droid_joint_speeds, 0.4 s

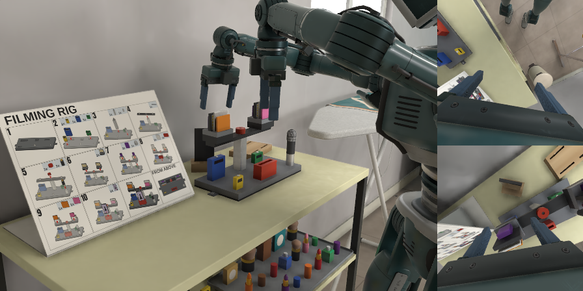R joints 94 62 -78 86 -98 102 85, 509 -416 252, 12 -11 -99, -89 -46 -5, 85. L joints 114 12 -89 87 -67 97 -103, 416 -12 323, 0 0 -100, 0 100 0, 110. Torso joints 483. Base. Camera 597 971 534, -7 -96 -29, -100 7 1

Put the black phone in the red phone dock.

[-0.16, -0.11, -0.01, -0.73, 0.04, -0.14, 0.02, 0.23, 0.00, 0.00, 0.00, 0.00, 0.00, 0.00, 0.00, 0.00, 0.000, 0.000, 0.000, 0.000]
